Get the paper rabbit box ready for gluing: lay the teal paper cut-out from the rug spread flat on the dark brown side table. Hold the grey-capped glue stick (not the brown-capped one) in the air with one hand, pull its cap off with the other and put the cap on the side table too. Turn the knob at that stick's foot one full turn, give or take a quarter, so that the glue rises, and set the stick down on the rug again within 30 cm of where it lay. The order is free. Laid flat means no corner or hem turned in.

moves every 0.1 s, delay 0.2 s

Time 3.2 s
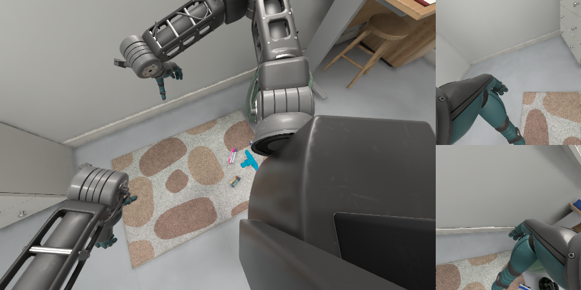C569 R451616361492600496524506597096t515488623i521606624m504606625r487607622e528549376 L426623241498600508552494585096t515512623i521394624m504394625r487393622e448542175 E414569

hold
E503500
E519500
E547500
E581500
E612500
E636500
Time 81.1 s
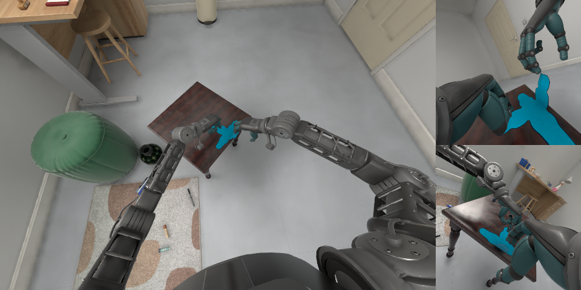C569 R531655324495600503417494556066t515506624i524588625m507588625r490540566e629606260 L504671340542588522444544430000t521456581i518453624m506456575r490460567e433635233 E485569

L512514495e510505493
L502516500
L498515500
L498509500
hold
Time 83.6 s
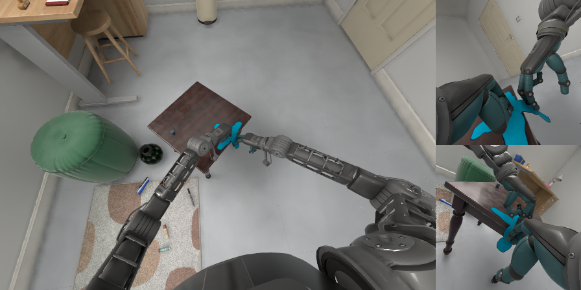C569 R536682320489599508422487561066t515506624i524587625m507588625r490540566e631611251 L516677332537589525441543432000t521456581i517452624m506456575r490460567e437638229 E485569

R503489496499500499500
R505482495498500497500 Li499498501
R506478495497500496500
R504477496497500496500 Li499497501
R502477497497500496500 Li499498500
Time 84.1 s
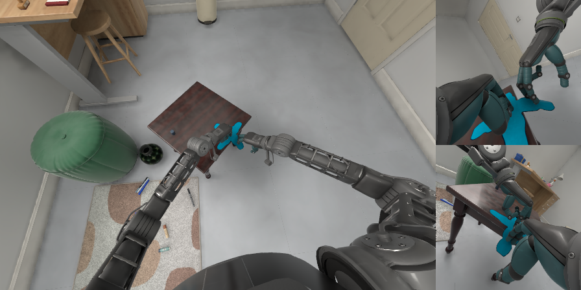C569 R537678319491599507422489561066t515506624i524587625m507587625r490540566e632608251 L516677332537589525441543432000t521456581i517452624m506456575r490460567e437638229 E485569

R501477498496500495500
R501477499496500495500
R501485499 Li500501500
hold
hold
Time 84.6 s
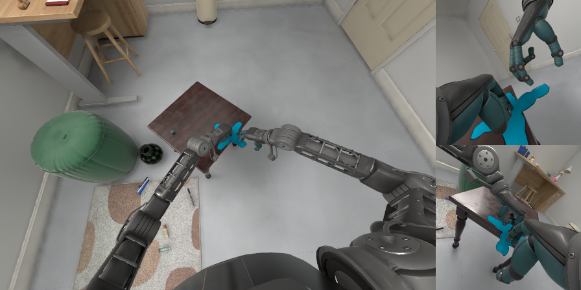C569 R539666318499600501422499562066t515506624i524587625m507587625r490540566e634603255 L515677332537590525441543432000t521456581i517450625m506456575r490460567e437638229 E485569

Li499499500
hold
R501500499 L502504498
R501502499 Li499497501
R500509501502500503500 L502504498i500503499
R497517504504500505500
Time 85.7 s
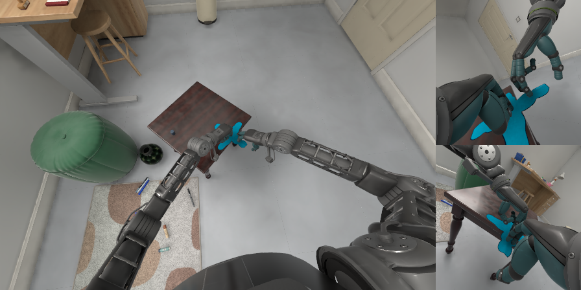C569 R537674320492599507422490561066t515506624i524587625m507587625r490540566e633606253 L516677332537589525441543432000t521456581i517451625m506456575r490460567e437638228 E485569

R498520501501500501500
R499516500
R499511499
R500506499
R501501498 Li501504499
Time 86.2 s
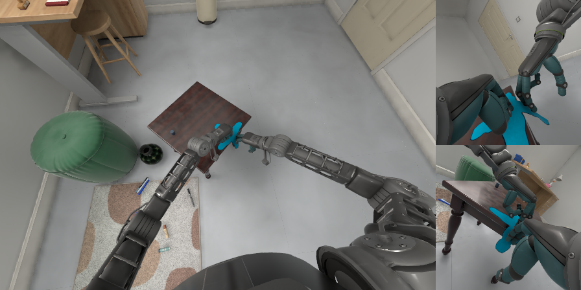C569 R535683321489599508422487561066t515506624i524587625m507587625r490540566e630612251 L516677332537589525441543432000t521456581i517451625m506456575r490460567e437638228 E485569

R503494497
R505486495499500499500 Li501504498
R507479494498500497500 L500504498499501501500
R507475493497500496500 Li500502499
R505474495497500496500 Li500503499
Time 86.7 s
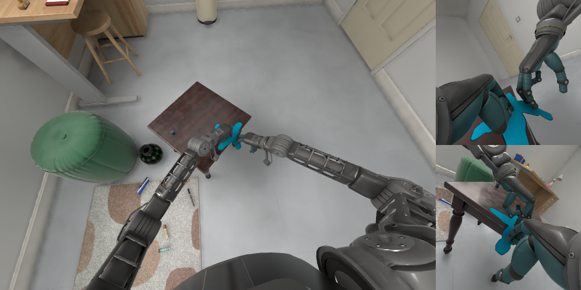C569 R537680320491599507422488561066t515506624i524587625m507587625r490540566e631610251 L516677332537589525441543432000t521456581i518454624m506456575r490460567e437638228 E485569

R502476496497500496500
R500476498496500496500 Li500501499
R500478499496500496500
R500486499497500497500
hold
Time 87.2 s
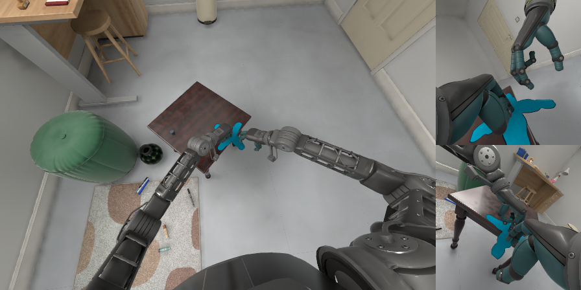C569 R539667318498600502422497562066t515506624i524587625m507587625r490540566e634603254 L516677332537590525441543432000t521456581i518455624m506456575r490460567e437638229 E485569

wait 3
R500500499
Li499500500
Li499499500
Li499497501
hold
Li499497501
Li499497501
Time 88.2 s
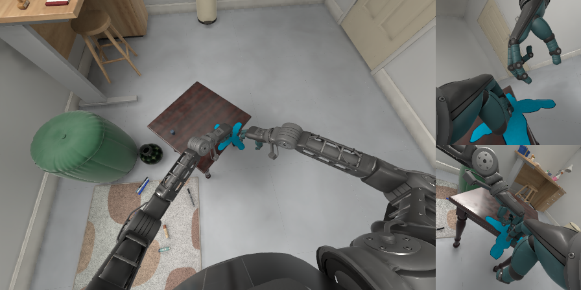C569 R539664318500600500422500562066t515506624i524587625m507587625r490540566e634602255 L516677332537590524441543432000t521456581i517454624m506456575r490460567e437638229 E485569

R501502499502500502500 Li499496501
R501504499505500506500
R503507497508500511500
R504509496512500515500 Li499495501
R505513494516499520500
R505515493519498524500
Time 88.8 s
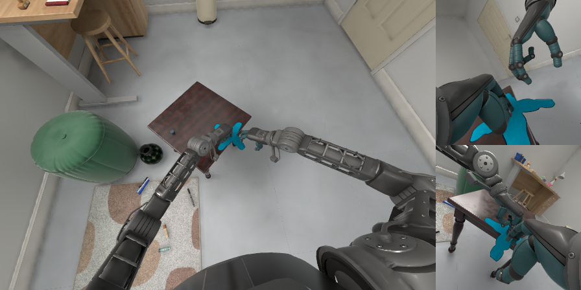C569 R539666318491599507422489562066t515506624i524587625m507587625r490540566e637600252 L516677332537590524441543432000t521456581i517453624m506456575r490460567e437638229 E485569

R504517493520499527500
R504519495520500528500
R503520498521500527500 Li498494502
R502519501521501527500e474541487 Li498494502
R500518502520501526500e467542495
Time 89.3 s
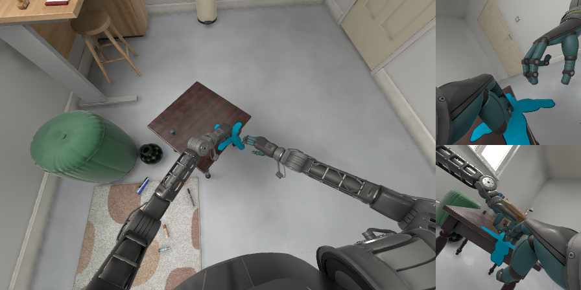C569 R540672316456583533434445551066t515506624i524587625m507587625r490540566e638607235 L516677332537590524441543432000t521456581i517453624m506456575r490460567e436638229 E485569

R498516503518501522500 L500504500
R492512506513500516500
R487508510507500510500 Li499498500
R482504515503500504500 Li499498500
R482499515501500501500 Li500503499
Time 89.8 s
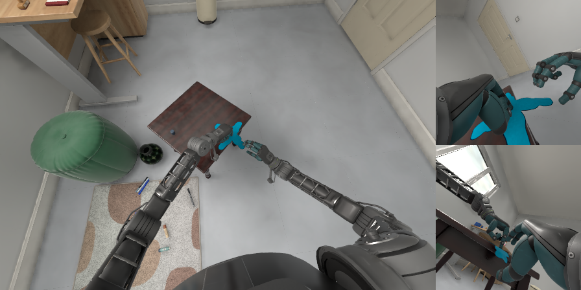C569 R539681316428541555467409525066t515506624i524587625m507587625r490540566e621627232 L516677332537590524441543432000t521456581i517448626m506456575r490460567e437638229 E485569

R489490509 Li500502499
R497483501 Li500503499
R502479497
R503477497
R501475499 Li500503499
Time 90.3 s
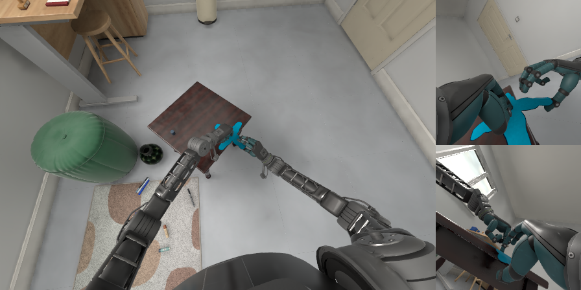C569 R531678322425534557473406520066t515506624i524587625m507587625r490540566e617631235 L516677332537590524441543432000t521456581i517448625m506456575r490460567e437638229 E485569

R499476500 Li500504499
R497478502
R495481503 Li500504499
R493485504 Li500504499
R493490503 Li500502499
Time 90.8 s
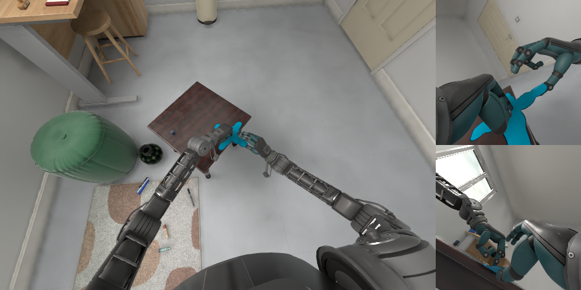C569 R531666322425534557472406521066t515506624i524587625m507587625r490540566e623626233 L516677332537590525441543432000t521456581i517449625m506456575r490460567e437638229 E485569

R496494502 Li500505498
R499500500
R503507497
R506514494 Li500502499
R508520493
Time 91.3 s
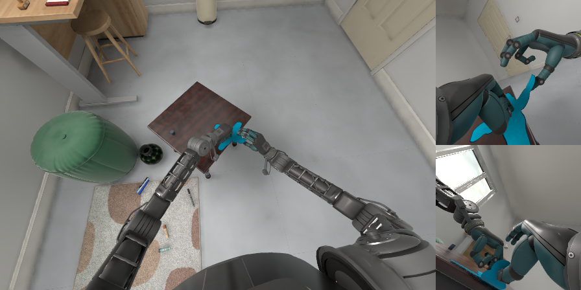C569 R529661324425534557472406520066t515506624i524587625m507587625r490540566e623625234 L516677332537590525441543432000t521456581i517453624m506456575r490460567e437638229 E485569

R507524493
R505526495
R503525497
R502522497
R501516498
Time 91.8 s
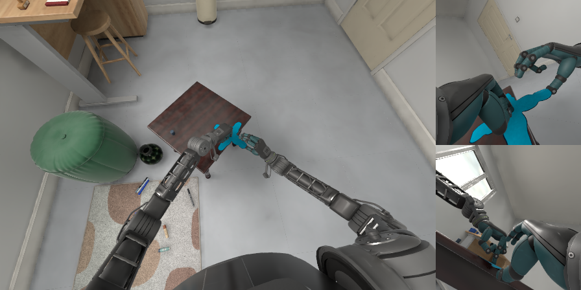C569 R532671321425534557473406520066t515506624i524587625m507587625r490540566e621628233 L516677332537590525441543432000t521457581i518455624m506456575r490460567e437638229 E485569

hold
hold
R500501498
hold
hold
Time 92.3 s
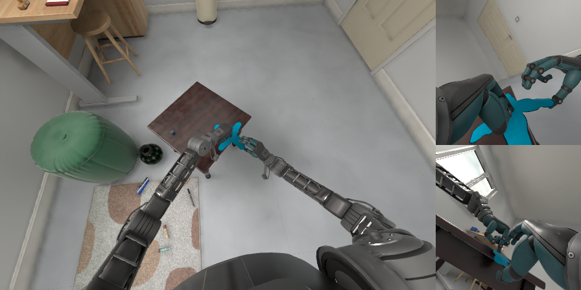C569 R533678321425534557473406520066t515506624i524587625m507587625r490540566e618630234 L516677332537590524441543432000t521457581i518455624m506456575r490460567e437638229 E485569

R499500499 Li499498501
Li499500500
Li499498501
Li499498500
hold
Li500501500
Li499500500
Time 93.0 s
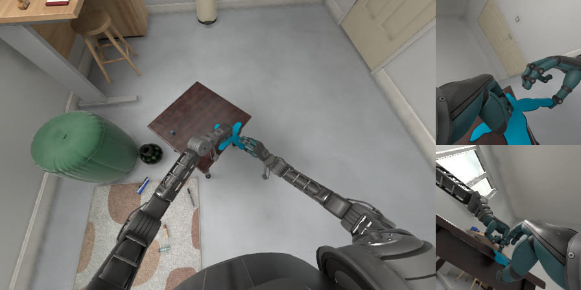C569 R533678321425534557472406520066t515506624i524587625m507587625r490540566e618630234 L516677332537590524441543432000t521456581i517452624m506456575r490460567e437638229 E485569

R500497500 Li500501500
R500491502500499500500
R500484503500498500500
R499477504500498500500
R496474505500498500500
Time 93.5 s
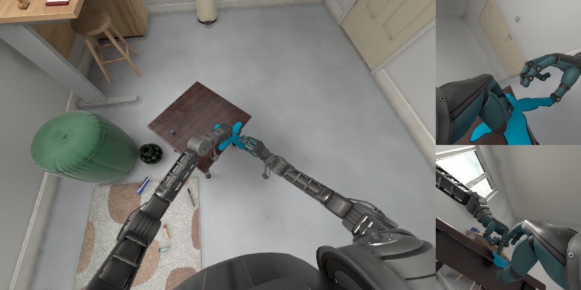C569 R533676321424534556472406520066t515506624i524587625m507587625r490540566e619629234 L516677332537590524441543432000t521456581i517452625m506456575r490460567e437638229 E485569

R494473505 Li500499500
R492475505
R490478505
R489482507 Li499498501
R490486507 Li499497501
